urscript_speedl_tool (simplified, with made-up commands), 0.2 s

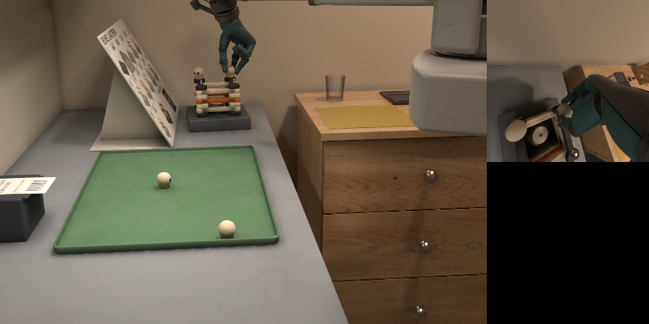R -39 290 1682, -18 97 -17, 66 25 71, 20, tips 16 29 122, 24 64 123, 6 63 123, -8 28 64, -17 31 57. Base. Camera 431, -1 31 95, 100 2 0

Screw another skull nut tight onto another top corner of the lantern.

speedl(in_tool([-0.002, 0.000, 0.000, -0.01, 0.55, 2.19]), a=5)
rq_move(241)
set_thumb([0.000, 0.000, 0.000])
set_index([0.000, 0.000, 0.000])
set_middle([0.000, 0.000, 0.000])
set_ring([0.000, 0.000, 0.000])
set_little([0.000, 0.000, 0.000])
set_base([0.000, 0.000, 0.00])
